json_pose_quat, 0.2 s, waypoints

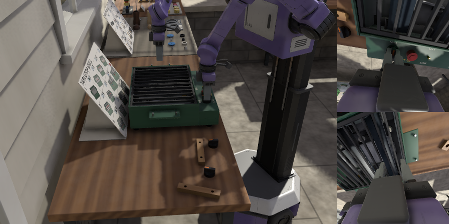R 491 -246 196, 0 0 -100, -48 -88 0, 42. L 422 65 115, 0 0 -100, -39 -92 0, 11. Base. Camera 1094 1099 814, -36 -76 -53, -90 44 -2
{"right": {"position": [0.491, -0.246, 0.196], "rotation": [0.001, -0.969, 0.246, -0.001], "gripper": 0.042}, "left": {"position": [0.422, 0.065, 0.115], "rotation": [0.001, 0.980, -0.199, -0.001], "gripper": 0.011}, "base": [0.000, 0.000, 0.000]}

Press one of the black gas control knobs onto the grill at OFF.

{"right": {"position": [0.490, -0.245, 0.196], "rotation": [0.001, -0.968, 0.251, -0.001]}, "left": {"position": [0.422, 0.065, 0.117], "rotation": [-0.002, 0.980, -0.199, -0.001], "gripper": 0.000}}
